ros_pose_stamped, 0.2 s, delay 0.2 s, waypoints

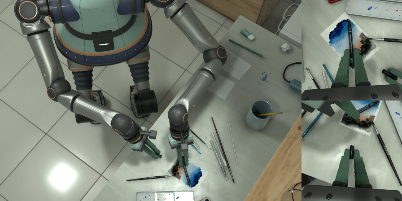R 532 135 19, 26 46 -85, 87 -49 0, 10. L 581 230 17, 47 5 -88, 11 -99 0, 9. Camera 1041 60 1573, -42 5 -90, 15 99 -1
right_pose: {position: {x: 0.5323, y: 0.1349, z: 0.0185}, orientation: {x: -0.830, y: -0.485, z: -0.236, w: 0.141}}
right_gripper: {position: 0.0099}
left_pose: {position: {x: 0.5812, y: 0.2300, z: 0.0170}, orientation: {x: -0.968, y: -0.055, z: -0.244, w: 0.012}}
left_gripper: {position: 0.0091}

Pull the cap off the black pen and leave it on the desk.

right_pose: {position: {x: 0.5323, y: 0.1348, z: 0.0185}, orientation: {x: -0.828, y: -0.486, z: -0.237, w: 0.144}}
right_gripper: {position: 0.0279}
left_pose: {position: {x: 0.5810, y: 0.2302, z: 0.0156}, orientation: {x: -0.968, y: -0.054, z: -0.244, w: 0.012}}
left_gripper: {position: 0.0221}
